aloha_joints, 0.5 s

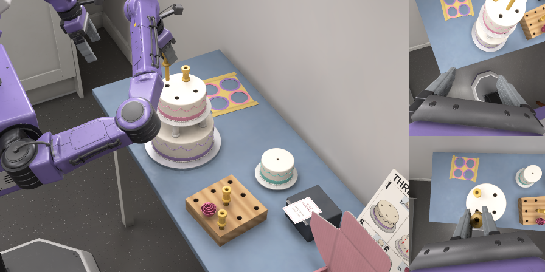R joints 107 19 101 85 48 116 13, 554 -4 345, 38 9 -92, 26 -97 1, 25. L joints 138 61 80 132 83 100 15, 376 149 334, 32 -16 -93, -44 -90 0, 94. Torso joints 665. Base. Camera -41 -1410 1474, 33 65 -69, 89 -45 1
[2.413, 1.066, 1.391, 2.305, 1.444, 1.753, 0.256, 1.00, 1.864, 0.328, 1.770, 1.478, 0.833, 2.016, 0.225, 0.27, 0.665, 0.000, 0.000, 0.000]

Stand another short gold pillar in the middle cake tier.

[2.412, 1.066, 1.391, 2.305, 1.444, 1.751, 0.257, 1.00, 1.811, 0.306, 1.791, 1.478, 0.793, 2.002, 0.238, 0.00, 0.665, 0.000, 0.000, 0.000]
